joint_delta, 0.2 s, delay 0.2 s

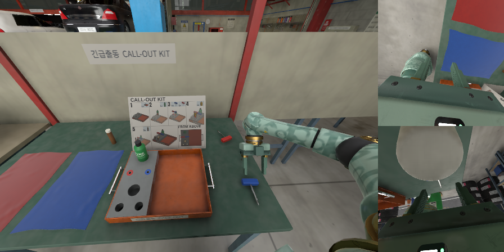R joints 62 65 -68 88 152 -136 93, 352 -397 73, -58 20 -79, -32 -95 0, 70. L joints 62 75 -37 106 140 -140 -29, 422 444 233, 0 0 -100, 94 -34 0, 50. Torso joints 311. Base. Head -20 38. Camera 158 -29 559, 74 -27 -62, -34 -94 0

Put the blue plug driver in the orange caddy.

R473507509522474534491482 L500500500501500500500500 B500500500
